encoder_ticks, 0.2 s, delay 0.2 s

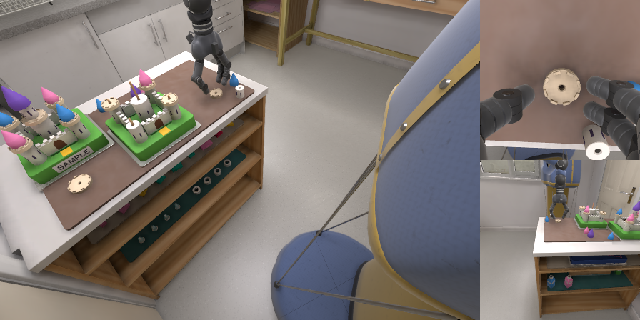R joints 103 45 -125 112 -63 -1 -101, 683 -291 858, -1 0 -100, -27 -96 0, 54, tips 0 -39 177, 15 38 178, -15 38 178. Torso joints 737. Camera 250 279 1305, 32 -52 -79, -89 -45 -6
3218,2562,629,3321,1329,2040,904,54,0,-39,177,15,38,178,-15,38,178,737

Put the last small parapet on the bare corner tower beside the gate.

3210,2562,628,3319,1335,2031,902,55,0,-39,177,15,38,178,-15,38,178,737
